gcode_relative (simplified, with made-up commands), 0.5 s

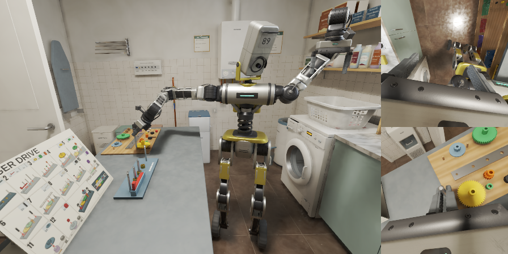R 336 -620 136, 1 -69 -73, -100 -2 0, 8. L 229 332 466, 0 0 -100, 0 -100 0, 110. Base. Camera 1208 17 507, -90 -30 -32, -30 95 -3

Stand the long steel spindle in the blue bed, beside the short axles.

T1 G91 G1 X87.1 Y77.0 Z-2.2 A0.0 B0.0 C0.0 S0.0
